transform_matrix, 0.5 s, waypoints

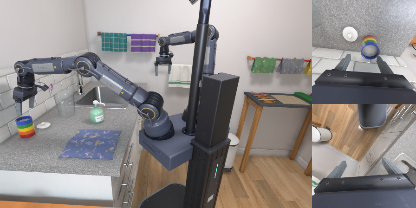R 428 -169 1155, 0 0 -100, 0 100 0, 110. L 492 690 1053, 16 21 -97, -80 60 0, 80. Base. Camera -564 657 1451, 73 -56 -39, -60 -80 3
right matrix: -1.000 0.000 -0.002 0.428 0.000 1.000 -0.002 -0.169 0.002 -0.002 -1.000 1.155; gripper: 0.110
left matrix: -0.576 -0.802 0.157 0.492 -0.775 0.597 0.207 0.690 -0.259 -0.002 -0.966 1.053; gripper: 0.080
base: 0.000 0.000 0.000

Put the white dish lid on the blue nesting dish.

right matrix: -1.000 0.000 -0.001 0.428 0.000 1.000 -0.001 -0.169 0.001 -0.001 -1.000 1.155
left matrix: -0.476 -0.870 0.128 0.530 -0.841 0.493 0.224 0.635 -0.258 -0.001 -0.966 1.043; gripper: 0.068
base: 0.000 0.000 -0.001
